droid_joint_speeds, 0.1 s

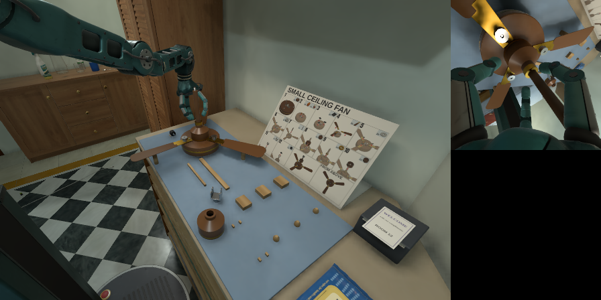R joints -36 57 32 6 -84 129, 533 272 158, -3 -53 -85, -5 -85 53, 67, tips 0 -56 153, 30 18 153, -30 17 153. Torso joints 804. Base. Camera 200 -506 566, 43 69 -58, 84 -54 -2

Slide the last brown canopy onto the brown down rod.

[-0.07, 0.13, 0.17, -0.01, -0.29, 0.10, 0.54, 0.000, 0.000, 0.000, 0.000, 0.000, 0.000, 0.000, 0.000, 0.000, 0.000, 0.000, 0.000, 0.00]
